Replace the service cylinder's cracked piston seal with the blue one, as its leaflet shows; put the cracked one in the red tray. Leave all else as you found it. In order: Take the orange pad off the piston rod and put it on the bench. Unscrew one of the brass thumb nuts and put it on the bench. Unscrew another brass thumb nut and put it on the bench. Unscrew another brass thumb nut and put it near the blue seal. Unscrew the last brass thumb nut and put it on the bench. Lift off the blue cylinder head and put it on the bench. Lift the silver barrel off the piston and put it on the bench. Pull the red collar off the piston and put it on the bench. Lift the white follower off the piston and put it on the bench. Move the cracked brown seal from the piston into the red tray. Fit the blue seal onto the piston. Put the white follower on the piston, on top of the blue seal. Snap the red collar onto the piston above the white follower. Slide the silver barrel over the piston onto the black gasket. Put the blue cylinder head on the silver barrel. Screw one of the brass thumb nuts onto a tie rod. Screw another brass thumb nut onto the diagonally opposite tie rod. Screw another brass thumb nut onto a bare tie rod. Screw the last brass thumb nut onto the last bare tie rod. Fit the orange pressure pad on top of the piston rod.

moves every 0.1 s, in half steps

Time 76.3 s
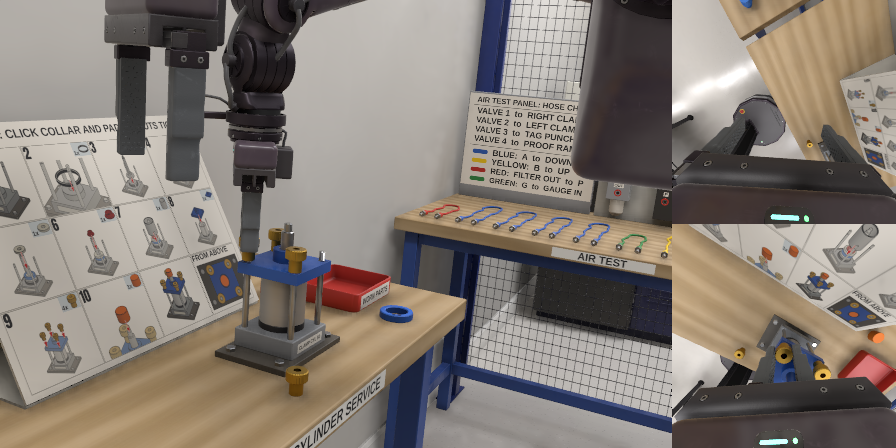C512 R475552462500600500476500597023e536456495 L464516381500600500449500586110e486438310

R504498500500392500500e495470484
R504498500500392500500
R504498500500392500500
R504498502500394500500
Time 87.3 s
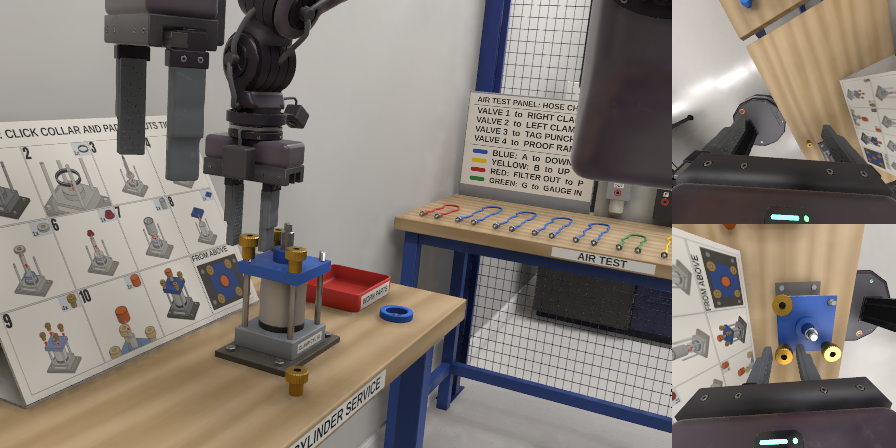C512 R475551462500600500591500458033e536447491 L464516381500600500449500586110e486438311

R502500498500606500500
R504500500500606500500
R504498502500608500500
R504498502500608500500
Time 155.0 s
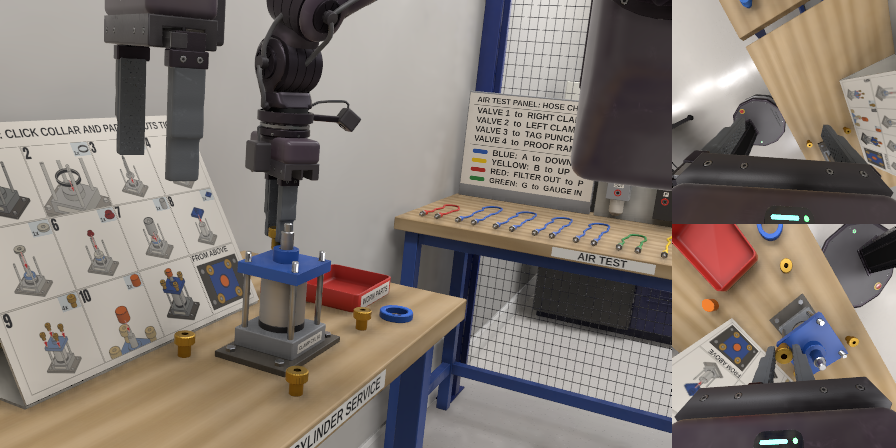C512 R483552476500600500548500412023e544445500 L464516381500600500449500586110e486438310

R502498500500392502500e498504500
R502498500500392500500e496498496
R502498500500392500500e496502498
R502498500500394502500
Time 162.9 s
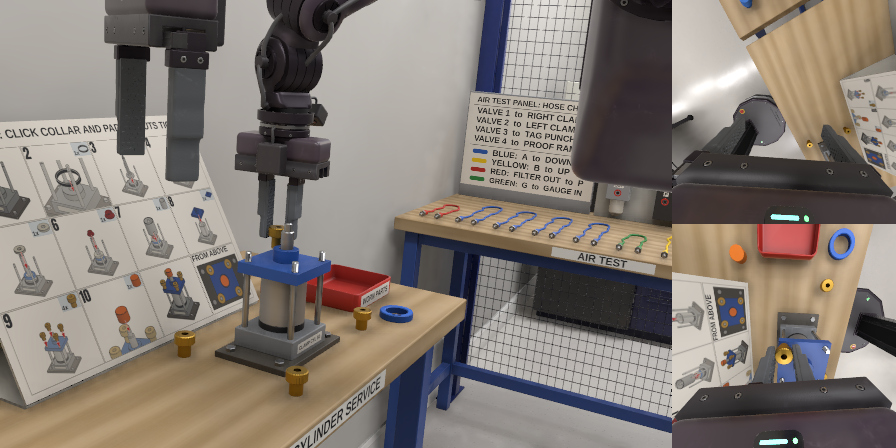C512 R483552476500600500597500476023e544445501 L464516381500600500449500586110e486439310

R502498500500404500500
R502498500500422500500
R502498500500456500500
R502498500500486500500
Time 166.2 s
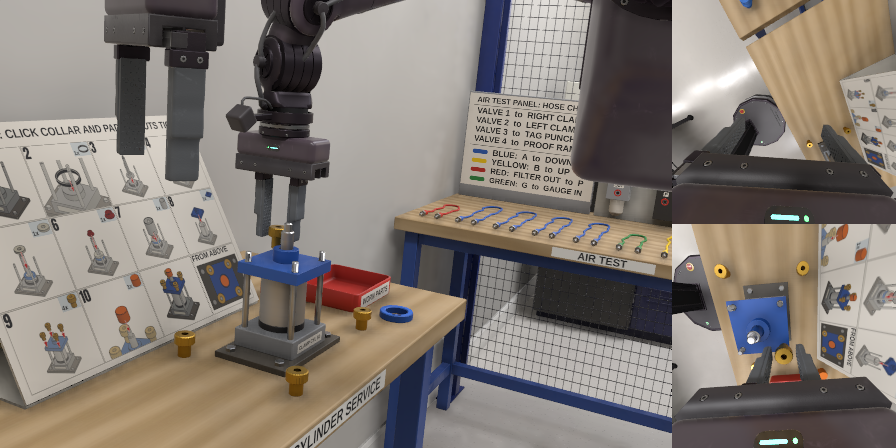C512 R482551476500600500411500546033e546456506 L464516381500600500449500586110e486439310

R504500502500608500500e496504498
R502498500500608500500e496496496
R504498500500608500500
R504498500500600500500e498498498
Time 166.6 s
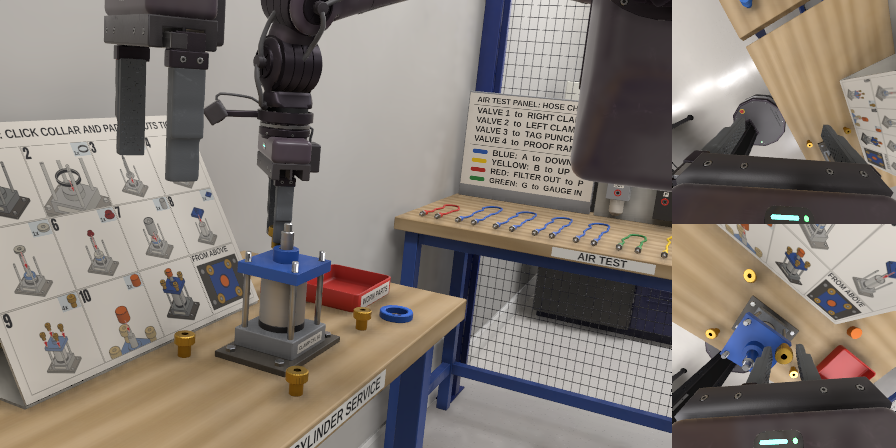C512 R483552476500600500484500599033e546457506 L464516381500600500449500586110e486439310

R504500500500588500500
R502498500500562500500
R504500500498528500500
hold
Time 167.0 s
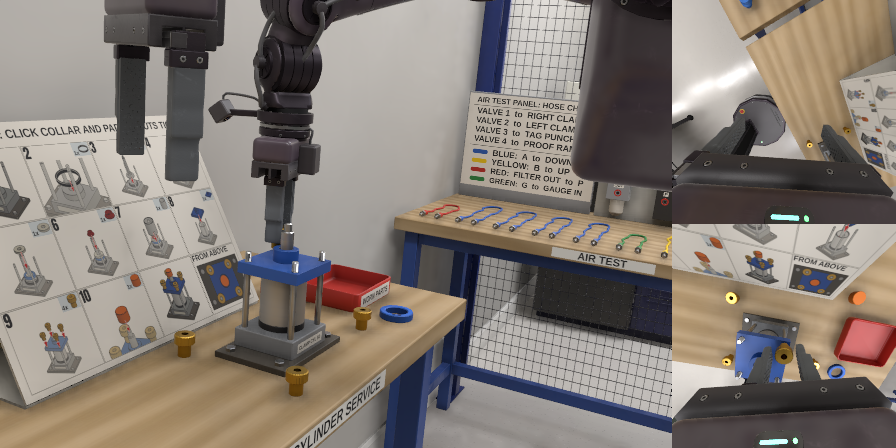C512 R483552476500600500521500598033e546457506 L464516381500600500449500586110e486439310

hold
R502498500
R502498500500500500467
hold
hold
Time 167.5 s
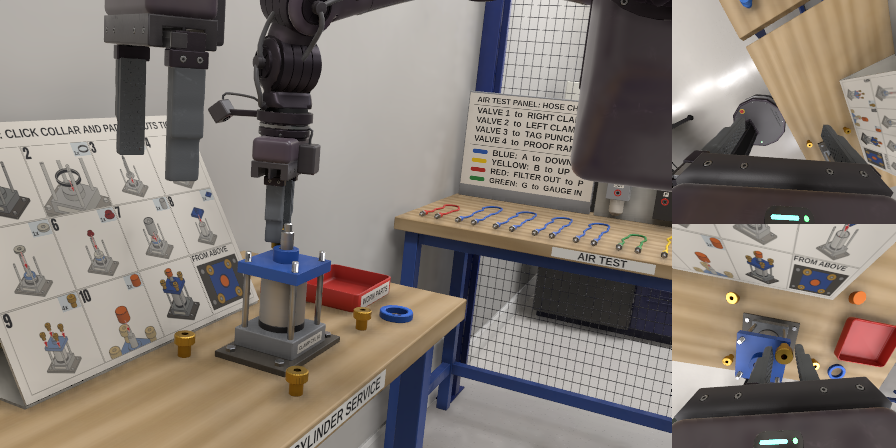C512 R482552476500600500521500598025e546457506 L464516381500600500449500586110e486439310

hold
hold
hold
R502498500500474500500
R502498500500432502500e493480489
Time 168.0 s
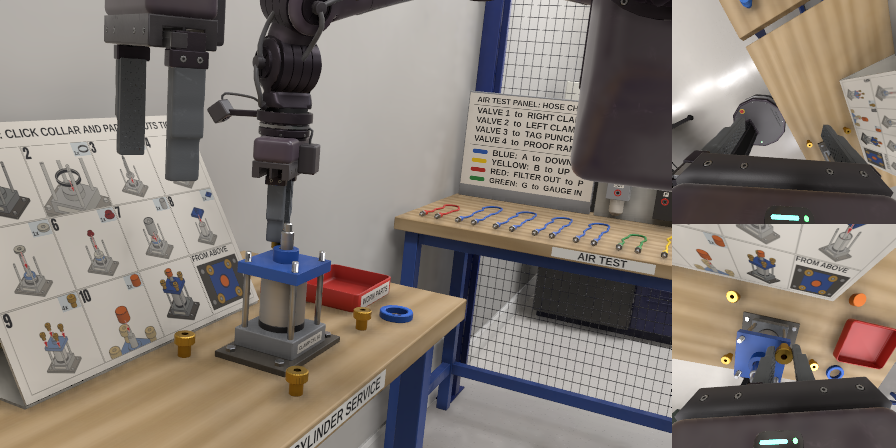C512 R483552476500600500513500599023e546457506 L464516381500600500449500586110e486439310

R502498500500402502500
R502498500500394500500
R502498500500392500500e493474485
R502498500500392502500
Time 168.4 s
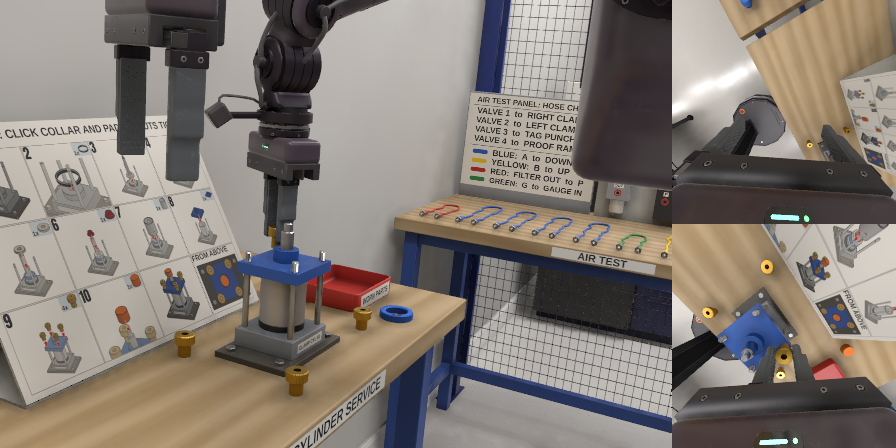C512 R483552476500600500439501580023e545451504 L464516381500600500449500586110e486439310

R502498500500392502500
R502498500500392502500e493474483
R502498500500394502500e495486490
R502498500502394502500
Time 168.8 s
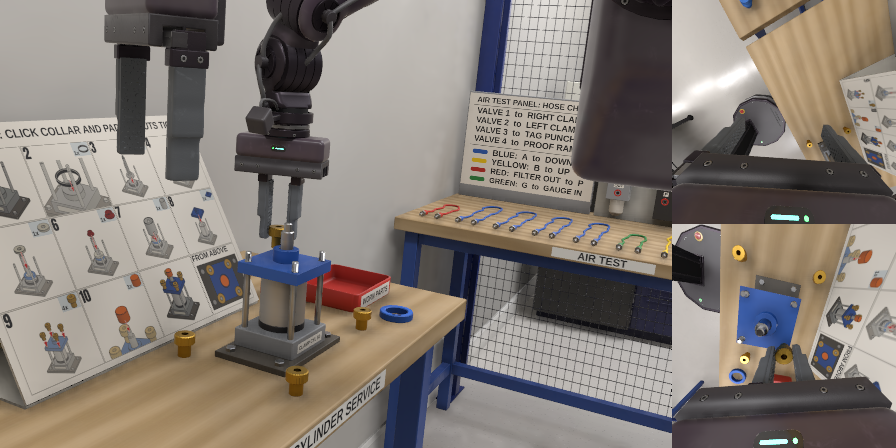C512 R483552476500600500400500509023e544446501 L464516381500600500449500586110e486438310

R502498500500392502500e496498496
R502498500500392500500e498506500
R502498500500392502500e498504500
R502498500500392502500e498502500
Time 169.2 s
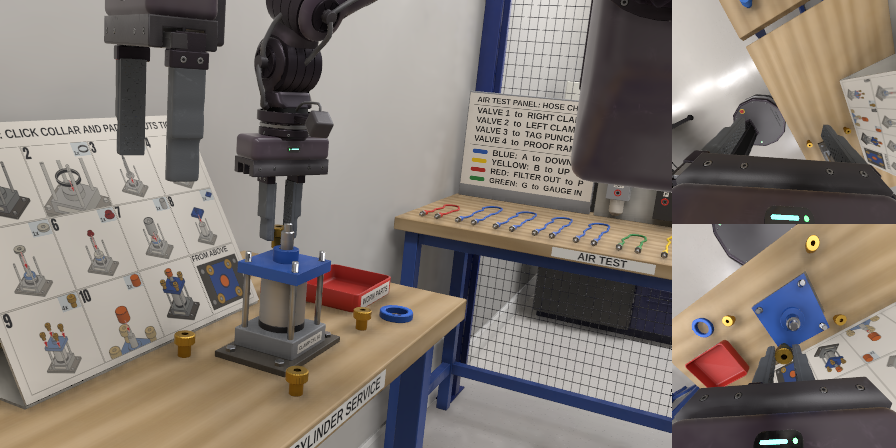C512 R483552476500600500426500433023e544445501 L464516381500600500449500586110e486439310

R502498500500392502500e496498496
R502498500500392502500e498500498
R502498500500392500500e498504500
R502498500500394500500e498504500
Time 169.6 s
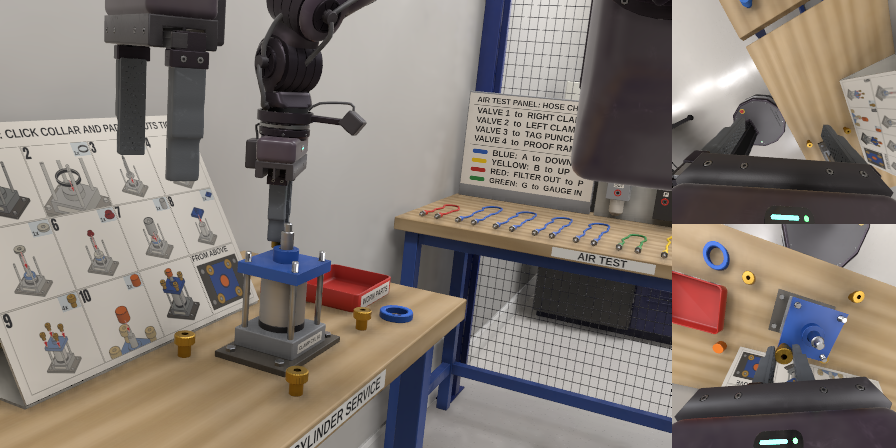C512 R483551476500600500499500400023e544445500 L464516381500600500449500586110e486438310

R502498500500394502500e498504500
R502498500500392500500
R502498500500392500500e498500498
R502496500500392502500e500506502
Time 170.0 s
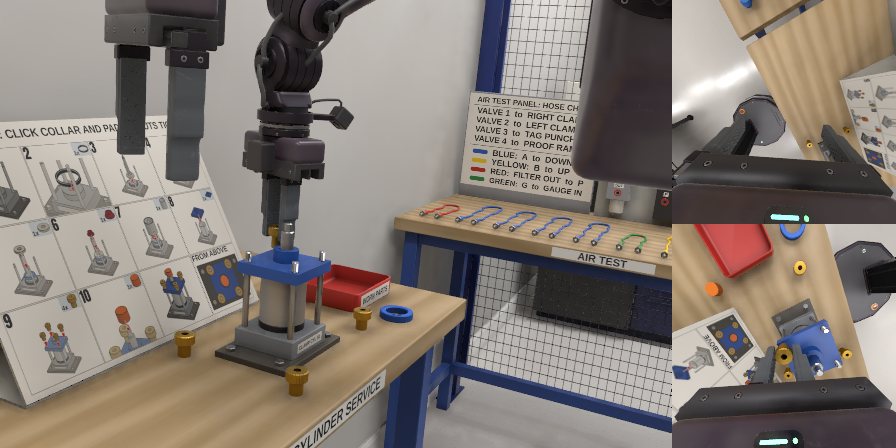C512 R483551476500600500573500431023e544445500 L464516381500600500449500586110e486438310

R502496500500392500500e498504500
R504494500500394500500e500504502
R504496500500400500500
R502496500500412500500
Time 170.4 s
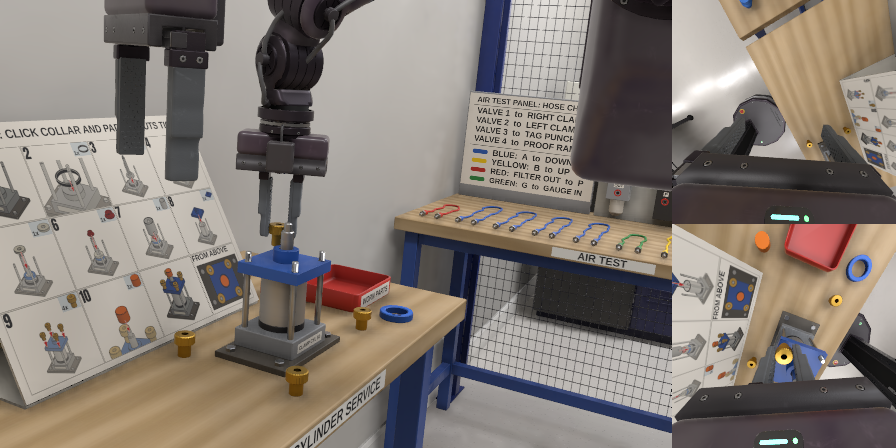C512 R483551476500600500600500505023e544444500 L464516381500600500449500586110e486438310

R502496500500438500500
R504496500500472500500
R504498500
hold
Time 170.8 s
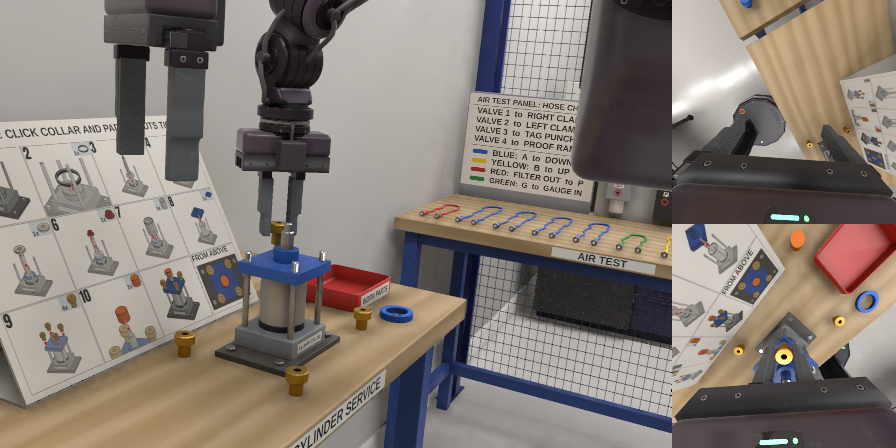C512 R482550476500600500595500533023e544442499 L464516381500600500449500586110e486438310

hold
R504478500
R504458504500506500500
R503466516500538500500
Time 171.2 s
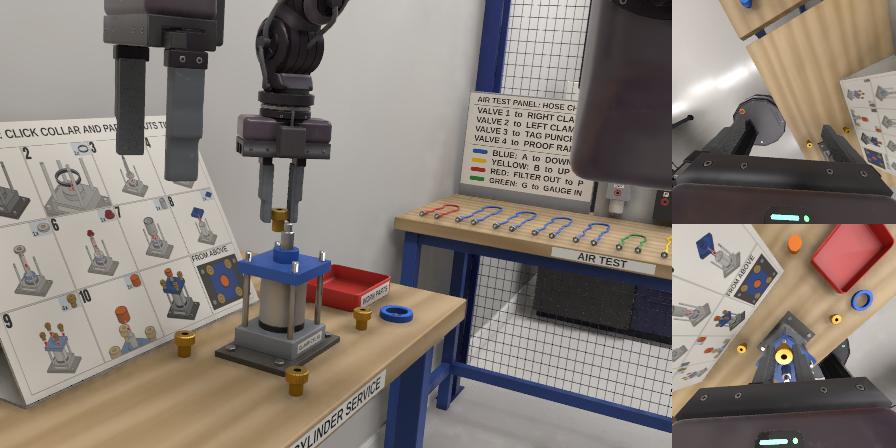C512 R482545477500600500596500527023e545439499 L464516381500600500449500586110e486438310

R503488532500572500500
R502508540498586500500
R502520542500588500500
R502526540500588500500
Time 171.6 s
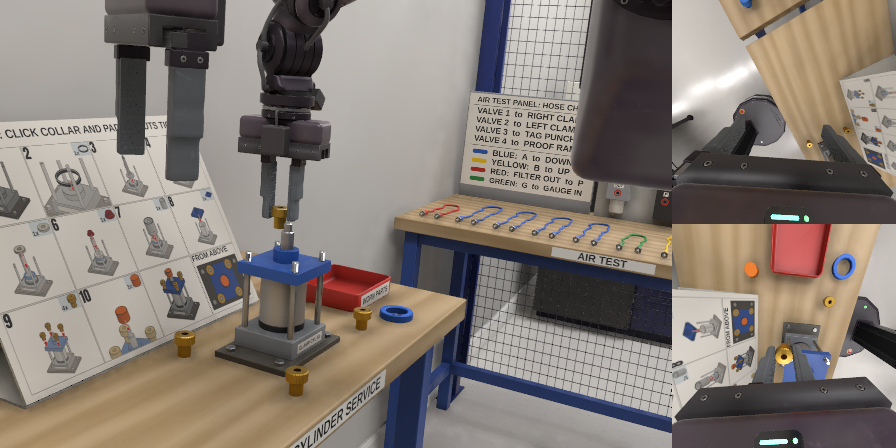C512 R482548486500600500593499463023e548445504 L464516381500600500449500586110e486438310

R505528537500590502500
R503534530500590502500
R504538526500588500500
R502540522500588500500
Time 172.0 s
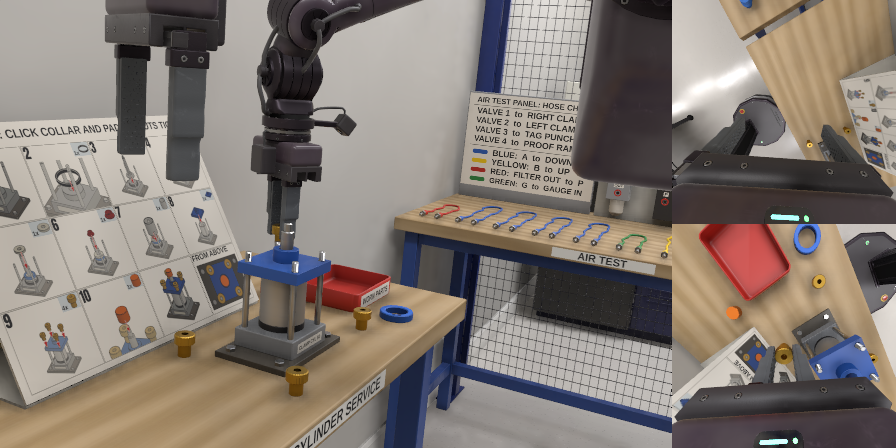C512 R483556492500600499548499412023e549454508 L464516381500600500449500586110e486439310

R503542516502588500500
R503544512502590500500
R503544510500590502500
R503544508500588502500
